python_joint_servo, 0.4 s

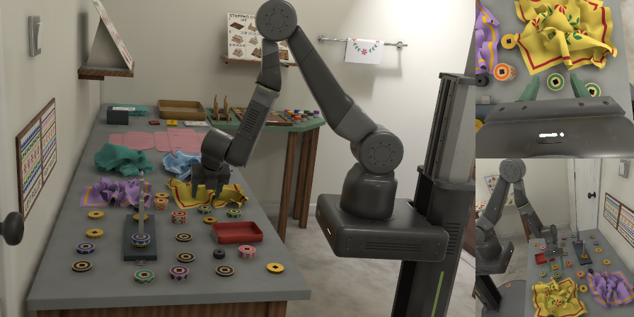R joints 3 51 111 -74 33 -34, 508 -160 64, 9 -53 -84, -99 -16 0, 62. Torso joints 482. Base. Camera 530 1231 592, -8 -96 -28, -100 6 8
arm.servo_j([0.054, 0.895, 1.929, -1.289, 0.582, -0.590])
arm.gripper.move(0.062)
torso.move(0.482)
base.move(0.000, 0.000, 0.000)

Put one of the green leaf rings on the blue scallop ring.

arm.servo_j([0.053, 0.907, 1.926, -1.302, 0.579, -0.574])
